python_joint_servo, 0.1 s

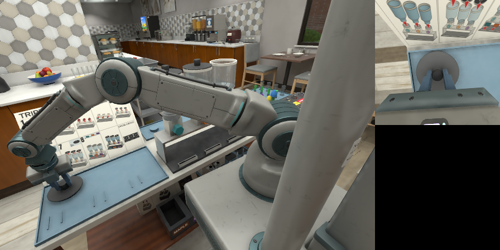R joints -53 65 11 58 -23 53 66, 464 576 33, 20 2 -98, 8 -100 0, 26. Torso joints 527. Base. Camera -144 337 502, 78 -37 -50, -46 -88 -7
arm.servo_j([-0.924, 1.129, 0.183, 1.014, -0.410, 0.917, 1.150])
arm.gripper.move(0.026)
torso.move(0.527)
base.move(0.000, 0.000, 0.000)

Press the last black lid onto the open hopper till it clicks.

arm.servo_j([-0.921, 1.098, 0.187, 1.021, -0.404, 0.938, 1.143])
arm.gripper.move(0.018)
